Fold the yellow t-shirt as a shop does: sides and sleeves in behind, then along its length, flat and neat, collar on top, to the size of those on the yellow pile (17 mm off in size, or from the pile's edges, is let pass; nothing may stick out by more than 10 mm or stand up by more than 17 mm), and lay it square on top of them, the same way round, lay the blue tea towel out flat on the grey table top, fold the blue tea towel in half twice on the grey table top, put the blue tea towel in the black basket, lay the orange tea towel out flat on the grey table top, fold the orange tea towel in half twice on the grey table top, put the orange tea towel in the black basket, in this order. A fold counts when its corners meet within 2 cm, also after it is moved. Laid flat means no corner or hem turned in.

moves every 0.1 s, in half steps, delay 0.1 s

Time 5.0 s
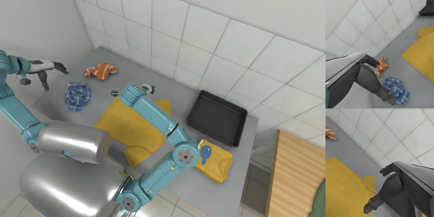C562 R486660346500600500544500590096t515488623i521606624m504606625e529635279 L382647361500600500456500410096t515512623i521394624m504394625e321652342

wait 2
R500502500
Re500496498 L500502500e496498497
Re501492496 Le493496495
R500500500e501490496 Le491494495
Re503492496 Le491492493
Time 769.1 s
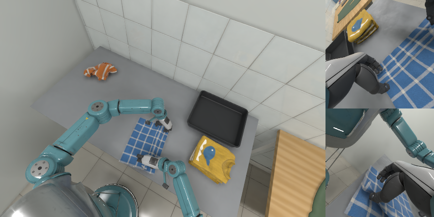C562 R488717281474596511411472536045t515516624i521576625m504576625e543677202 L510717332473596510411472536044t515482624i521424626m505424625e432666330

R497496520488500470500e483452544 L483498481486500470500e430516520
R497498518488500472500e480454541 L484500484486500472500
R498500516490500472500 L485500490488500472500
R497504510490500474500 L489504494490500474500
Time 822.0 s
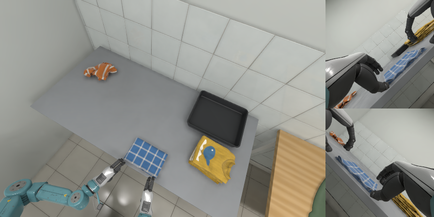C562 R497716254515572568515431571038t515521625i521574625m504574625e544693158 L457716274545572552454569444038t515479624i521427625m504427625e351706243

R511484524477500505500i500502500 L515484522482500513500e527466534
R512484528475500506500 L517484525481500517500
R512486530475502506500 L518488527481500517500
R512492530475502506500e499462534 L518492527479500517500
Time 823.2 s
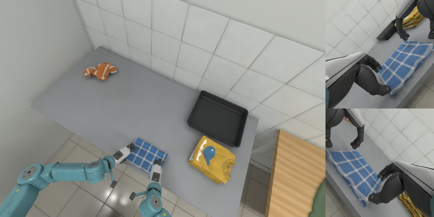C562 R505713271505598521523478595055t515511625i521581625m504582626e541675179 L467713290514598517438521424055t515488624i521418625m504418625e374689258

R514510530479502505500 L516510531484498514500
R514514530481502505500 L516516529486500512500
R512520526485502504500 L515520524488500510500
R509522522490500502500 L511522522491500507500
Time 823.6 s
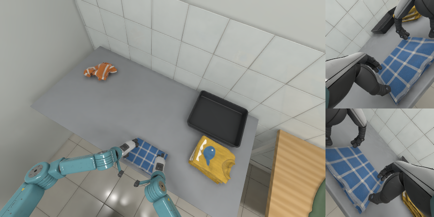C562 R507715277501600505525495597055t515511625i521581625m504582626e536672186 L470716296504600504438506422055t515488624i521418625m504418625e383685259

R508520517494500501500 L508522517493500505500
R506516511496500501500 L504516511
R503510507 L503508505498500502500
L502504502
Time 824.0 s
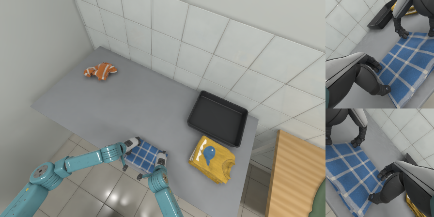C562 R509720281500600499525501597055t515511625i521581625m504582626e532673190 L472720300499600499438499422055t515488624i521418625m504418625e388684259

R500502500500500500500
hold
R502500500
hold
R500504500 L500504500502498500500
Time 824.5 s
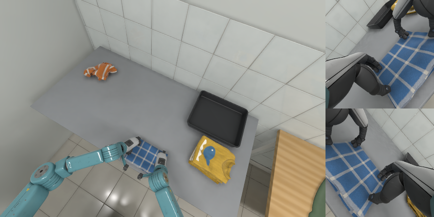C562 R509720281499600499525502597055t515511625i521581625m504582626e531673190 L472720300499600498438498422055t515488624i521418625m504418625e389684259

R500510500 L500510500502498498500
R500514500502500498500 L502514500502500498500
R500512500e500500498 L500512500502500498500e494500499
hold
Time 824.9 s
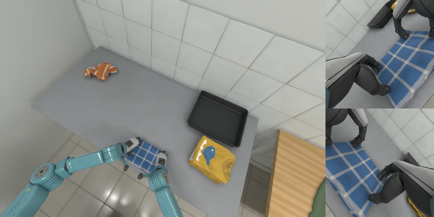C562 R509722281500600499525501597055t515511625i521581625m504582626e531674190 L472722300500600499438499421055t515488624i521418625m504418625e388685259

L500500500
R500502500
hold
hold
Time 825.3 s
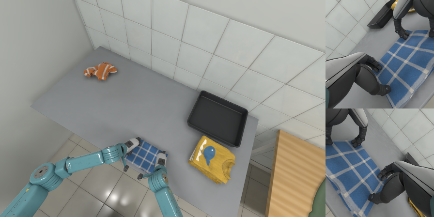C562 R509723281500600500525500597055t515511625i521581625m504582625e531674190 L472723300500600500438500421055t515488624i521418625m504418625e388684259

L500500500
hold
R500502500 L500502500
R500504500 L500504500
R500506500t500501499 L500506500
R500506500 L500508500
R500506500
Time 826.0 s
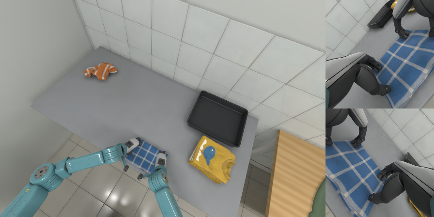C562 R509723281500600500525500597055t515511625i521581625m504582625e531674190 L472723300500600500438500421055t515488624i521418625m504418625e388685258

hold
Rm499500500
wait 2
R500506498t500501501
R499506496 L499506496
R497506492t500501501 L495506491t499499500
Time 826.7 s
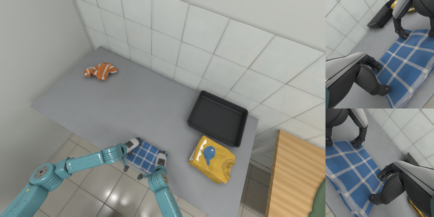C562 R509723281500600500525500597055t515512624i521581625m503582625e531674190 L472724300500600500438500421055t515488624i521418625m504418625e388685258

R494508487m501499500 L494506487
R492508485t500499500 L492508485
R492508485t500498500 L492508485t500501500
R492508483 L490508484m501501500
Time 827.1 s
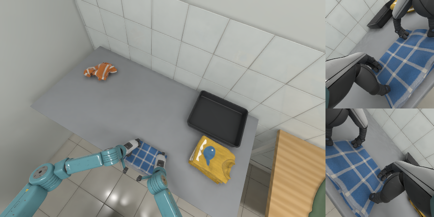C562 R508723279500600500525500597053t515514625i521581625m504582625e532674188 L471724298501600500438501421054t514487624i521418625m504418625e386686258

R492508483t501497500 L490508484
R492508483 L490508482t501502500
R492508483t501497500 L490508482i500501500
R492508483m500499501 L490508482
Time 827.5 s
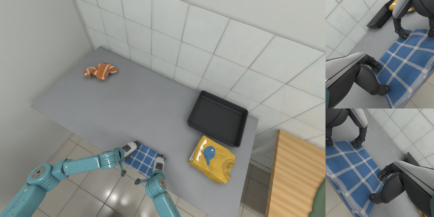C562 R506723276500600500525500597054t515513624i521581625m504582625e534675187 L469724294501600501438501421054t514487624i521418625m505418625e384687258

R492508483 L490508484t501502501m499501501
R494508487t501498500 L492508487
R496508489 L495508491i501501500
Lt501502500m500501500
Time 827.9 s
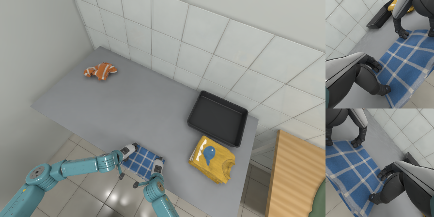C562 R505723273500600500525500597055t515512624i521581625m504582626e535675185 L468724291501600501438501421055t515488625i521418625m504418626e381688258

hold
Rm500498500 L498510498i499500500
Li499500500m500501500
hold
R498508498t500499500 L499508496
R497508493m500499500 L497508493
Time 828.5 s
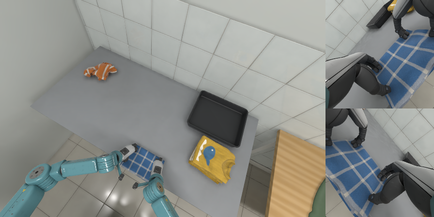C562 R505723272500600500525500597055t515511624i521581625m504581625e536675185 L468724291501600500438501421055t515489625i521419625m504418625e381688258

R497508492 L495508493
R497508492 L495508493t501501499i500499500
Rt500499500
Rt500499500m499500500 L498508498t500500499
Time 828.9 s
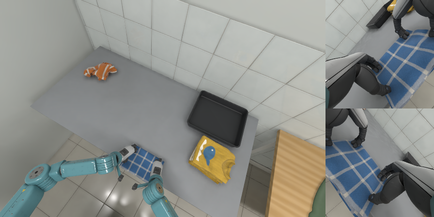C562 R504723271500600500525500597055t515511624i521581625m504581625e536676184 L467724290501600500438501421055t515489624i521418625m504418625e380688258

Rt501500500
Rt501500500
Rt501500500m500501500 Lt500500501
R500506498t500499500 L498506500
R500504498t500499500 L498504500500500500500m501500500
R500496498502500500500t500499500m501500500 L498496500
R500488498504500499500 L498488500502500500500
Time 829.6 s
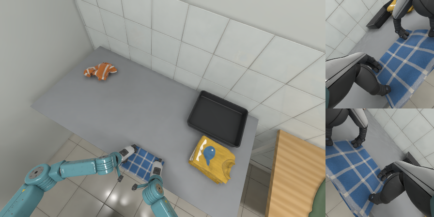C562 R504723271500600500525500597055t515512624i521581625m504582625e536676184 L467724289501600501438501421055t515488624i521418625m504418625e380688258

R500482498508500499500 L498480498507500497500
R499480496512500498500t500501500 L497476495509500493500m499500500
R496482487517500494500 L491480491514500490500
R493484481521502493500 L488482484518500487500
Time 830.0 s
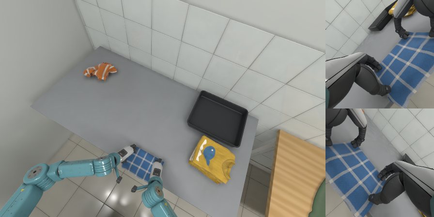C562 R504720270501600504525496597055t515511624i521581625m505582625e538675182 L467721289502600504438504421056t515489625i521418625m505418625e378688258

R490486474525500494500 L485486478521500483500
R488488470527500494500 L484488473521500483500
R489490468527500494500 L482492469521500483500
R487494468525500494500 L482494469521500483500
